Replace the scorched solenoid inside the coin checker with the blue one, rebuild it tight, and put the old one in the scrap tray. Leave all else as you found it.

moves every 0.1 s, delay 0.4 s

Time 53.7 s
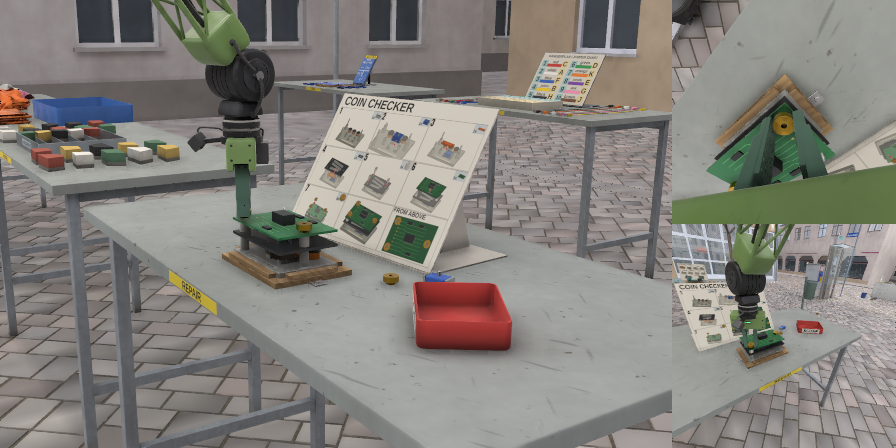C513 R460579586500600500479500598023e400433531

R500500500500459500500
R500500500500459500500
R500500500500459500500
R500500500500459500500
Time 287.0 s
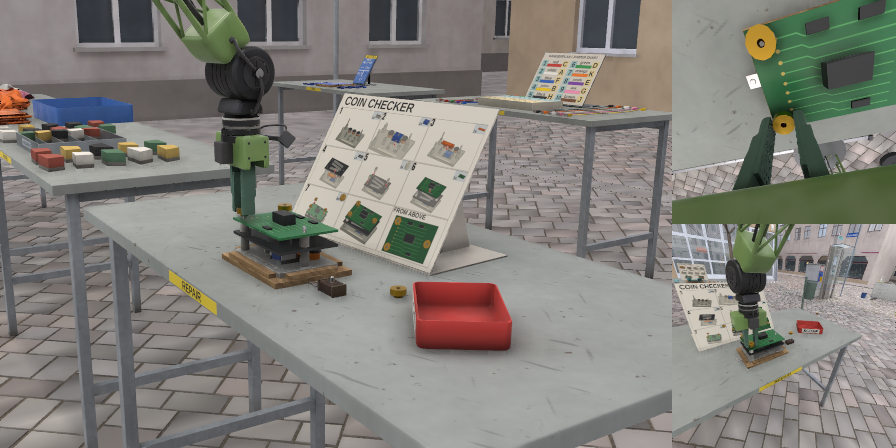C513 R460578586500600500553500415024e400432531

R500501500500542500500
R500501500500542500500
R500501500500542500500
R500501500500542500500
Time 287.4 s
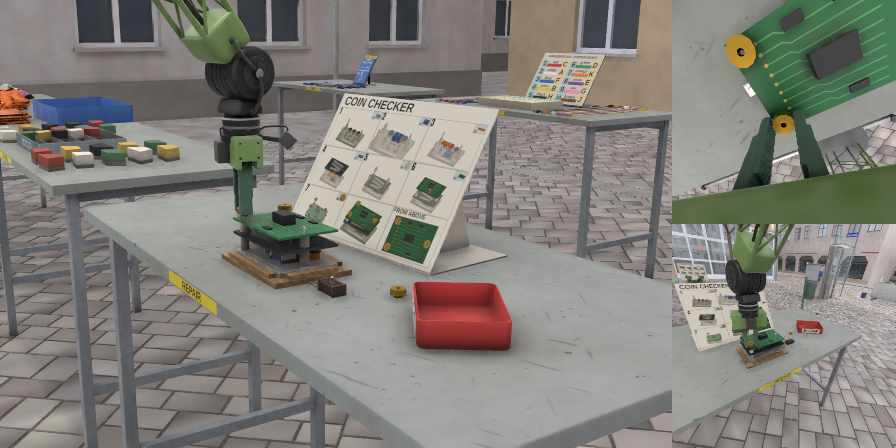C513 R460578586500600500518500402024e400433531

R500501499500542500500
R500501499500542500500
R500501499500542500500
R500501499500542500500
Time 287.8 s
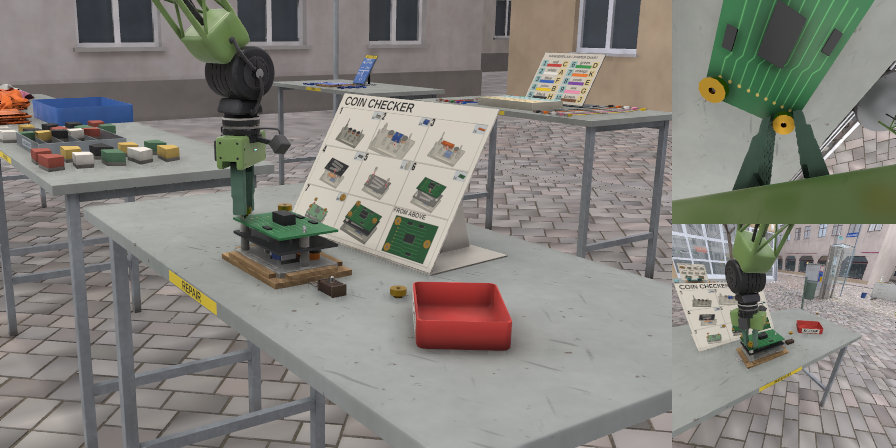C513 R460578586500600500458500409024e400433531

R500501499500542500500
R500501499500542500500
R500501499500542500500
R500501499500542500500
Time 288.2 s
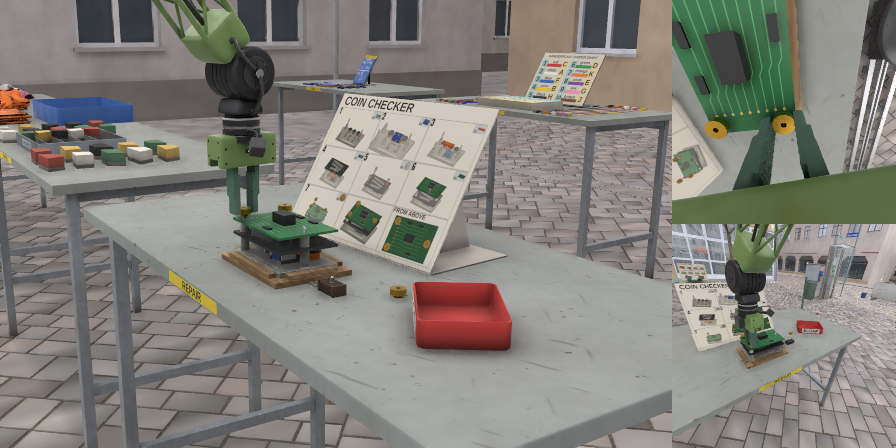C513 R460578586500600500414500450024e400433531

R499501499500542500500
R499501499500542500500
R499501499500542500500
R499501499500542500500
